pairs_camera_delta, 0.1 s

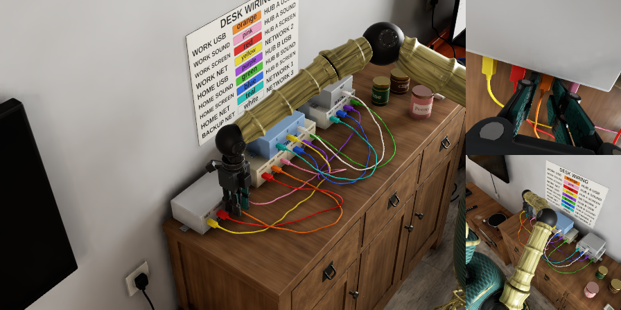R 12 144 1695, 7 79 61, 65 -50 58, 25. Camera 1211, -6 -78 -62

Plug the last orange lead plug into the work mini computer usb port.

position x=+1 y=-1 z=-3 rotation rx=+0.0 ry=-0.1 rz=+0.0
